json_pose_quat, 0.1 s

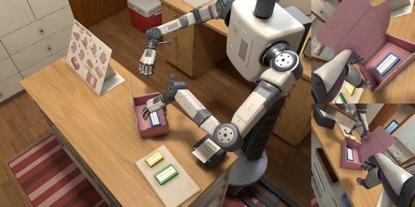R 468 -289 976, 14 22 -97, 54 80 26, 34, tips 15 23 124, 21 71 125, 4 72 125, -12 71 122, -27 74 109. L 530 -20 972, 0 0 -100, -93 36 0, 79, tips 15 0 124, 21 -94 125, 4 -94 126, -13 -94 122, -28 -95 107. Base. Camera 732 832 2092, -15 -62 -77, -95 32 -7
{"right": {"position": [0.468, -0.289, 0.976], "rotation": [0.038, 0.288, 0.949, 0.125], "gripper": 0.034, "thumb": [0.015, 0.023, 0.124], "index": [0.021, 0.071, 0.125], "middle": [0.004, 0.072, 0.125], "ring": [-0.012, 0.071, 0.122], "little": [-0.027, 0.074, 0.109]}, "left": {"position": [0.530, -0.020, 0.972], "rotation": [0.002, -0.568, 0.823, 0.001], "gripper": 0.079, "thumb": [0.015, 0.000, 0.124], "index": [0.021, -0.094, 0.125], "middle": [0.004, -0.094, 0.126], "ring": [-0.013, -0.094, 0.122], "little": [-0.028, -0.095, 0.107]}, "base": [0.000, 0.000, 0.000]}

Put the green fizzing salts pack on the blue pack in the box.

{"right": {"gripper": 0.033, "middle": [0.004, 0.071, 0.125], "ring": [-0.013, 0.071, 0.122]}, "left": {"position": [0.534, 0.037, 0.973], "rotation": [0.000, -0.498, 0.867, 0.000]}}
